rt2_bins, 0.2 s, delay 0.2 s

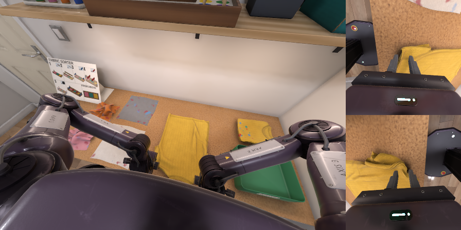R 238 -98 54, 26 1 -97, -97 -1 -26, 29. L 247 161 55, 26 0 -97, 97 2 26, 29. Base. Camera 125 20 711, 57 15 -81, 26 -97 0

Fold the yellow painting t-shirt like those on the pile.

0 136 122 138 137 133 116 179 135 135 138 119 131 143 179 128 128 128
